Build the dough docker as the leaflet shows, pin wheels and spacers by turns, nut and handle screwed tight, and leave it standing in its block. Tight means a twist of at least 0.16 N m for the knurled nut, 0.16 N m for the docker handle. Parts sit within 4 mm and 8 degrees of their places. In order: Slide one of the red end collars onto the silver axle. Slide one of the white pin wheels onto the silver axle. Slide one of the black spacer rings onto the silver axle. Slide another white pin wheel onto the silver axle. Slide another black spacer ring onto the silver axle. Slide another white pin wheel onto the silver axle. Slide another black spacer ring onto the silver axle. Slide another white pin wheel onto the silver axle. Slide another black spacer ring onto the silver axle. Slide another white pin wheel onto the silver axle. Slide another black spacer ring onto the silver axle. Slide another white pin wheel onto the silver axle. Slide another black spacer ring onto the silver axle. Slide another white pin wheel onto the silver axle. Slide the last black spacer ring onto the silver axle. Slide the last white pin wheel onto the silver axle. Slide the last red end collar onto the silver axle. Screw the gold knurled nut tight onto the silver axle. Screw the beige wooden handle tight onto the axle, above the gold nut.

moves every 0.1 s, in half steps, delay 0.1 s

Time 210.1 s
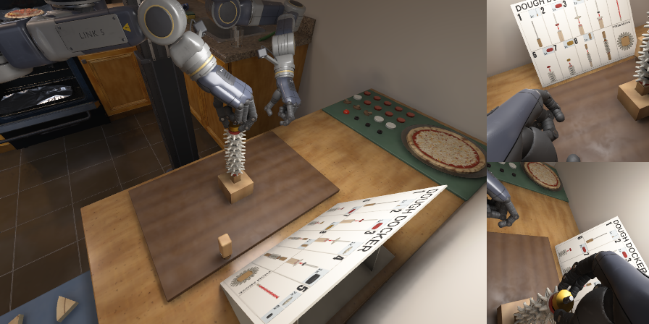C547 R495578356500600500599500487020t515529624i524564625m506564625r490540563l479539557e392537346 L526608401466591478445500583029t516484607i516422608m506456574r490460566l478461559e546558512

Rr500500497l500500498
hold
Rr500501497l500500498
hold
Rr500501498l500501498
hold
Rr499501498
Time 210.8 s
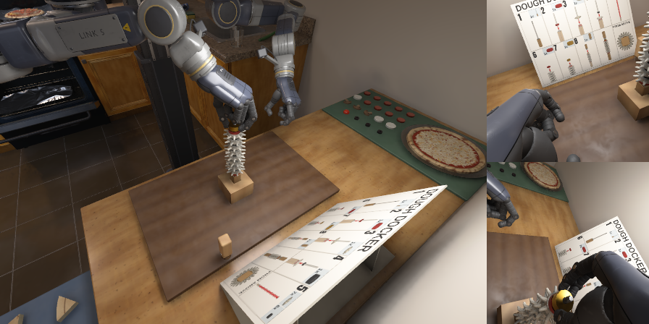C547 R495578356500600500599500487020t515529624i524564625m507564625r490541558l479540552e392537346 L526608401466591478445500583029t516484607i516422608m506456574r490460566l478461559e546558512

hold
Rr500501499l500501499
R497496501
Rr500502499l500501499
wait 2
R499496502500514500500
R499496502500530500500
R497498503500554500500e514454508
R497498503500576500500
